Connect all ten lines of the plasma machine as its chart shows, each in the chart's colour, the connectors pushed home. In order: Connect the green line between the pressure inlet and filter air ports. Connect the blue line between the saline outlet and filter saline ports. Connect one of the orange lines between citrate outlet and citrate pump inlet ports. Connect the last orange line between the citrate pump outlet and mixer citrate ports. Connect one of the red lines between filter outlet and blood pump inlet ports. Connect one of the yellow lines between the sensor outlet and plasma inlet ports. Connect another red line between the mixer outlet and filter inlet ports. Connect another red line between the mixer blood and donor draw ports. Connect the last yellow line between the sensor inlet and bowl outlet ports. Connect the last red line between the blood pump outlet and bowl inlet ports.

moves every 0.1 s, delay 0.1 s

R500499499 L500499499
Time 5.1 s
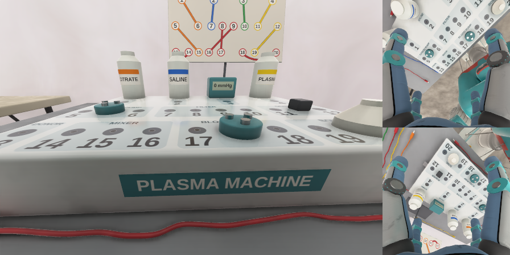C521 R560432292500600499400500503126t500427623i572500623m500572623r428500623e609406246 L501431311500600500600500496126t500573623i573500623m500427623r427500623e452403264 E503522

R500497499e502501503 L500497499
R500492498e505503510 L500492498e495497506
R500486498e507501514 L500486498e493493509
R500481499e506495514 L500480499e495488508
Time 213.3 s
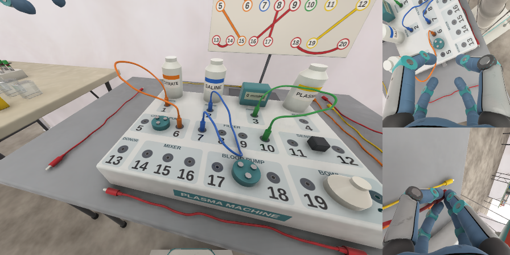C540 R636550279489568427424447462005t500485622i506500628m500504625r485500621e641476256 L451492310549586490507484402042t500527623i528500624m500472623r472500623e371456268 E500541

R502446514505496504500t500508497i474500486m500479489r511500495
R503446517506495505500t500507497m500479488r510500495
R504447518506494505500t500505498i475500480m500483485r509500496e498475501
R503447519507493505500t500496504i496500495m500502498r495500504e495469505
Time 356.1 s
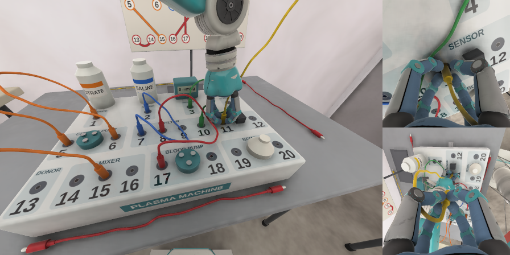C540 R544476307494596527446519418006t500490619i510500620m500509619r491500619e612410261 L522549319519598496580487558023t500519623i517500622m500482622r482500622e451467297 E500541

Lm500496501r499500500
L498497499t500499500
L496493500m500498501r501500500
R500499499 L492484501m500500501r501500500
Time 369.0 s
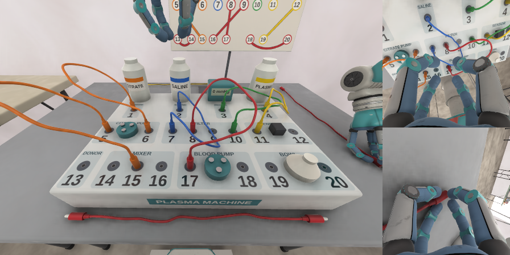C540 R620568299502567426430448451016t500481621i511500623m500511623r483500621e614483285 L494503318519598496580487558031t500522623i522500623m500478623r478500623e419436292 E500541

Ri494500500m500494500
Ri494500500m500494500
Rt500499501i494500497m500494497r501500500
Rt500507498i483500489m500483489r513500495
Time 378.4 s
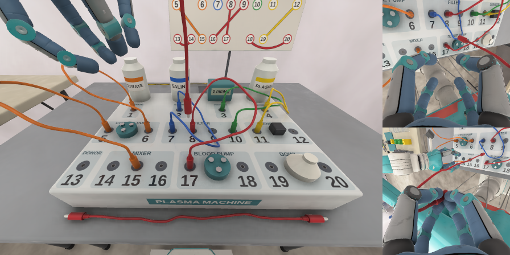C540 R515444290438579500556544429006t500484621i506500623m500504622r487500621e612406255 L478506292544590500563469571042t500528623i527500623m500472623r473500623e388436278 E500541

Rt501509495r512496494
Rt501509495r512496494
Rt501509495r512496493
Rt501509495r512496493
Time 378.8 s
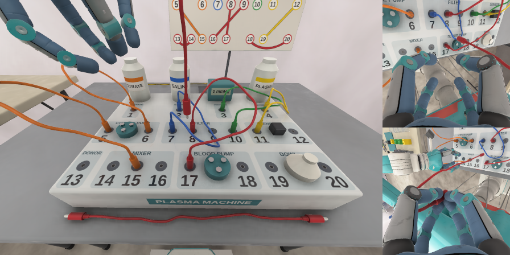C540 R515444290438579500556544429006t500484621i506500623m500504622r487500621e612406255 L478506292544590500563469571042t500528623i527500623m500472623r473500623e388436278 E500541

Rt501509495r512496493
Rt501509495r512496493
Rt501509495r512496493
Rt501509495r512496493
Rt501509495r512496493 L502502500500500499500
Rt501509495r512496493 L507508501500500497500
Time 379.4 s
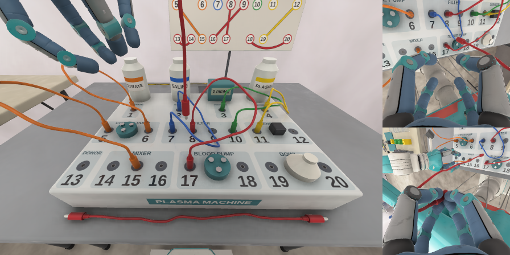C540 R515444290438579500556544429006t500484621i506500623m500504622r487500621e612406255 L478506292544590500563469571042t500528623i527500623m500472623r473500623e388436278 E500541

Rt501509495r512496493 L514516503501499495500e510508511
Rt501509495r512496494 L521524506502499493500
Rt501509495r512495494 L525528506501500492500t500495498i494500498m500505498r506500498
Rt501509495r512495494 L525528504501500492500t500482492i475500488m500524489r525500488
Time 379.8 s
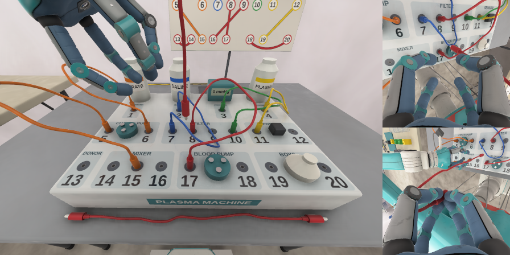C540 R515444290438579500556544429006t500484621i506500623m500504622r487500621e612406255 L486515294551586502560463571042t500528623i527500623m500472623r473500623e391440282 E500541

Rt501509495r512495493 L522522503501500494500t500498500i498500500m500502500r502500500
Rt501509495r512495493 L517515501t500489496i484500493m500515494r515500493
Rt501509495r512495493 L513509500t500507504i508500505m500492505r492500505
Rt501509495r511495494 L510505499t500505503i508500504m500493504r492500504
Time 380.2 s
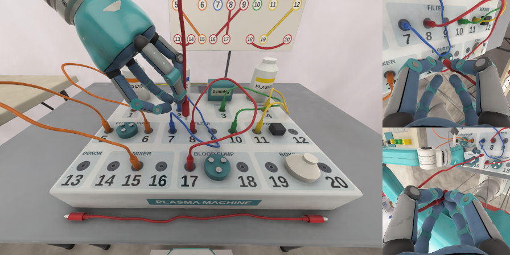C540 R516444290438579500556544429006t500484621i506500623m500504622r487500621e612406255 L495524296557582502558458570017t500516620i513500618m500486619r487500618e398449289 E500541

Rt501509495r511495494 L507503499
Rt501509495r511495494 L505502500
Rt501509495r511495494
Rt501509495r511495494 L501499499
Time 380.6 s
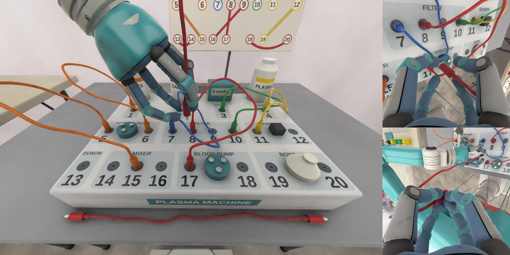C540 R515444290438579500556544429006t500484621i506500623m500504622r487500621e612406255 L498526296557582502558458570033t500523623i523500623m500477623r477500623e402451291 E500541

Rt501509495r511495494
Rt501510495r511495494
Rt501510495r511495494
Rt501510495r511495494 Lt500494500i495500500m500505500r505500500
Rt501510495r511495494
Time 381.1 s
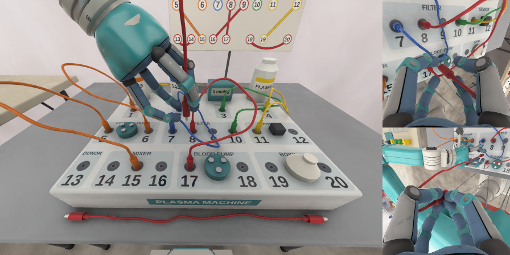C540 R515444290438579500556544429006t500484621i506500623m500504622r487500621e612406255 L498526296557582502558458570033t500523624i523500623m500477623r477500623e402451291 E500541

Rt501510495r511495494 Lt500494500i495500500m500506500r505500500
Rt501510495r511495494 Lt500494500i494500500m500506500r505500500
Rt501510495r511495494 Li494500500m500506500r505500500
Rt501510495r511495494 Lt500495498i493500497m500507497r507500497
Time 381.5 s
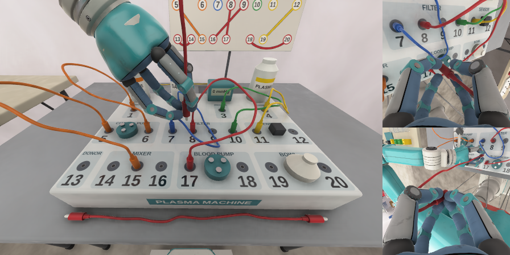C540 R515444290438579500556544429006t500484621i506500623m500504622r487500621e612406255 L498526296557582502558458570019t500515624i517500624m500484624r483500623e402451291 E500541

Rt501510495r511495494 Lt500484491i478500487m500522487r522500487
Rr511495494 Lt500499500i499500500m500501500r502500500
Rr511495494 Lt500501500i501500501m500500501r499500501
Rt501510494r511495493 Lt500493497i491500496m500510495r509500496
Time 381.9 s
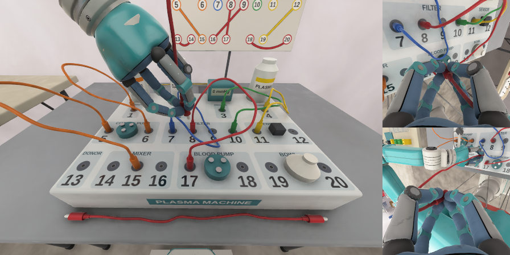C540 R515444290438579500556544429006t500484621i506500623m500504622r487500621e612406255 L498526296557582502558458570011t500512623i512500622m500488622r487500622e402451291 E500541

Rt501510494r511495493 Lt500486491i481500488m500519487r519500488
Rr511495494 Lt500488493i484500490m500517490r516500490
Rt501509495r511495494 Lt500491495i488500493m500512493r512500493
Rt501509495r511495494 Lt500492496r511500494
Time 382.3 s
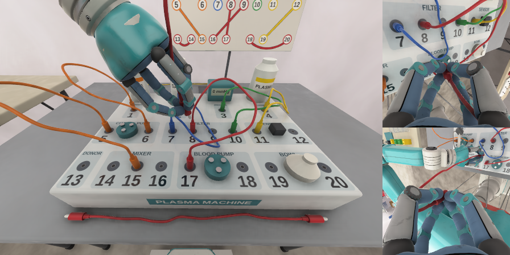C540 R515444290438579500556544429006t500485621i506500623m500504622r487500621e612406255 L498526296557582502558458570008t500511622i510500621m500489621r489500621e402451291 E500541

Rt501509495r511495494 Lt500483488i476500482m500524482r524500483
Rt501510495r511495494 Lt500472476i464500463m500537463r537500464
Rt501510495r511495494 Lt500467468i460500451m500541451r540500452
Rt501510495r511495494 Lt500468469i460500452r540500453
Rt501510494r511495494
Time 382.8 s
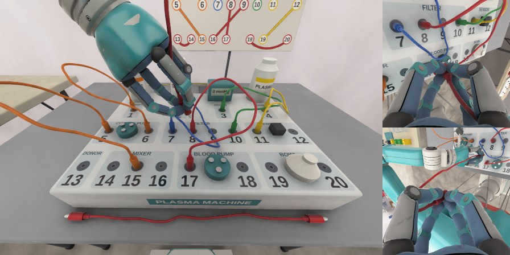C540 R515444290438579500556544429006t500485621i506500623m500504622r487500621e612406255 L498526296557582502558458570006t500509621i509500620m500490621r490500620e402451291 E500541

Rt501510494r511495494 Lt500469470r539500454
Rt501510494r511495494
Rt501509495r511495494
Rt501509495r511495494
R501503500t501509495r511495494 L498501497500499501500
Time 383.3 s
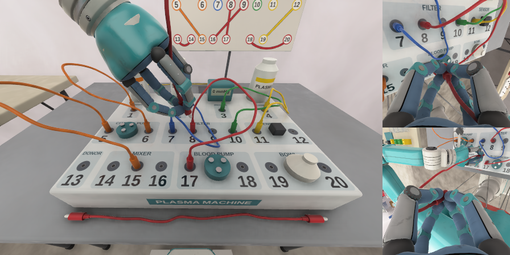C540 R515444290438579500556544429006t500485620i506500623m500504622r487500621e612406255 L498526296557582502558458570006t500509621i509500620m500490621r490500620e402451291 E500541

R503512501t501510495r511495495 L494505494500500505500e505496501
R506523504t501510495r511495495 L490510489500500510500e509492502
R509534507t501510495r511495494 L487515484501500514500
R510540508t501510495r511495494 L484518482501500516500
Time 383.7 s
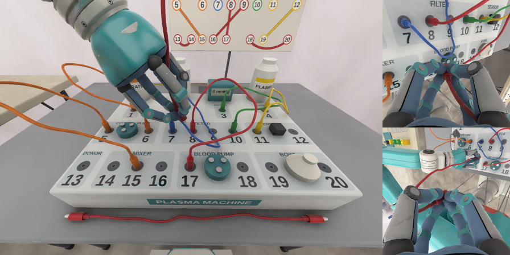C540 R517449291438579500556544430006t500485621i506500623m500504622r487500621e614408256 L495528293551586502560463571006t500509621i509500620m500490621r490500620e404449292 E500541

R509541508t501510495r511495494 L483518482500500517500
R508537507t501510495r511495494e505509508 L486517483500500515500
R507528505t501510495r511495494 L490516487500501511500
R504516502t501510495r511495494 L494513493500501506500
